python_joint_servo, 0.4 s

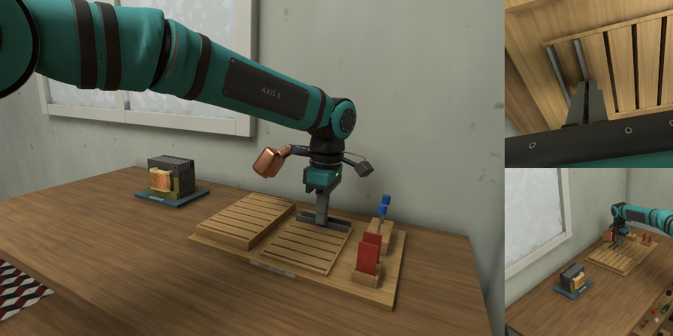R joints 47 23 82 0 74 -113, 624 -599 37, 0 0 -100, -92 40 0, 3. Camera -12 -509 324, 96 10 -27, 11 -99 1
arm.servo_j([0.817, 0.407, 1.434, 0.004, 1.295, -1.979])
arm.gripper.move(0.003)

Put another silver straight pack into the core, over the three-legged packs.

arm.servo_j([0.781, 0.373, 1.382, 0.004, 1.379, -1.942])
arm.gripper.move(0.000)
